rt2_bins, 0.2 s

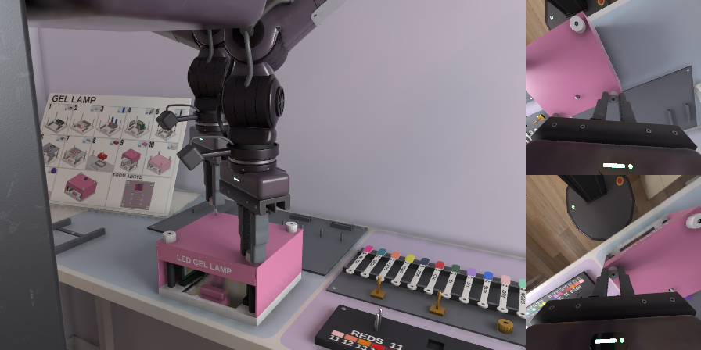R 238 -2 106, 1 0 -100, 32 95 0, 18. L 336 170 123, 0 0 -100, 33 94 0, 19. Base. Camera -205 -376 375, 75 61 -27, 63 -78 1

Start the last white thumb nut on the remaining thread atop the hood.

0 128 128 128 128 128 128 254 128 128 125 128 128 128 255 128 128 128
